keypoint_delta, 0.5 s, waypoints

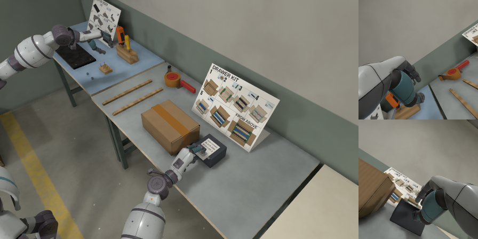R 81 928 695, 63 51 58, 39 -86 34, 27, tips 21 35 154, 30 82 155, 6 82 154. L -432 735 1325, 41 86 29, -71 51 -49, 36, tips 21 -30 153, 30 -86 155, 5 -86 154. Base. Camera 1009, 0 71 70, 100 0 0

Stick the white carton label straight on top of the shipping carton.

R500500500506489504496511496t500507500i500492500m500495500 L500500500496502498503497502t500500500i500500500m500500500 B500500500
